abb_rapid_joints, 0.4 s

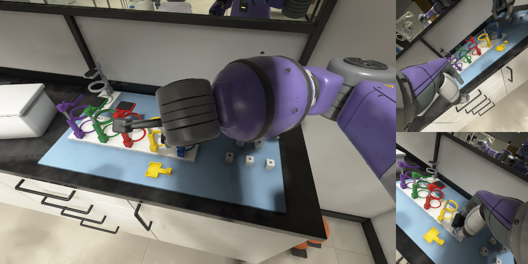R joints 88 31 -83 135 36 -103 106, 396 -17 168, 13 16 -98, 98 -17 11, 22, tips 15 20 125, 15 71 125, 6 44 67, -10 41 60. L joints 103 102 -86 120 102 -58 -17, 348 371 202, 0 0 -100, -84 54 0, 17, tips 15 -24 124, 15 -70 125, 6 -43 74, -10 -40 66. Torso joints 519. Base. Head -14 49. Camera 104 -18 497, 64 -15 -75, -23 -97 0
T_ROB_R: MoveAbsJ [87.6,31.5,-83.1,134.8,35.6,-102.6,106.3], vmax, fine, tool0;
T_ROB_R: g_MoveTo 22.4;
T_ROB_R: Set_thumb [14.8,19.7,124.6];
T_ROB_R: Set_index [15.2,70.7,125.5];
T_ROB_R: Set_middle [6.4,43.6,66.8];
T_ROB_R: Set_ring [-10.0,41.3,59.6];
T_ROB_L: MoveAbsJ [102.6,102.0,-86.3,120.5,102.0,-57.6,-16.7], vmax, fine, tool0;
T_ROB_L: g_MoveTo 17.4;
T_ROB_L: Set_thumb [15.2,-24.1,124.2];
T_ROB_L: Set_index [15.3,-69.9,125.4];
T_ROB_L: Set_middle [6.2,-43.2,74.2];
T_ROB_L: Set_ring [-9.9,-39.9,66.0];
Set_torso [518.7];
Set_base [0.0,0.0,0.0];
Set_head [-13.5,48.9];

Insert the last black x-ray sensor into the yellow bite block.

T_ROB_R: MoveAbsJ [76.9,14.9,-94.2,118.4,19.7,-110.2,124.7], vmax, fine, tool0;
T_ROB_R: g_MoveTo 7.5;
T_ROB_R: Set_thumb [15.1,26.3,123.8];
T_ROB_R: Set_index [15.5,64.1,124.3];
T_ROB_R: Set_middle [6.4,43.6,67.5];
T_ROB_R: Set_ring [-10.0,40.8,59.8];
T_ROB_L: MoveAbsJ [102.6,102.0,-86.4,120.5,102.0,-57.5,-16.7], vmax, fine, tool0;
T_ROB_L: g_MoveTo 17.3;
T_ROB_L: Set_thumb [15.3,-24.0,124.2];
T_ROB_L: Set_index [15.1,-69.3,125.0];
T_ROB_L: Set_middle [6.1,-43.4,74.8];
T_ROB_L: Set_ring [-9.9,-39.7,65.9];
Set_base [0.1,0.0,0.0];
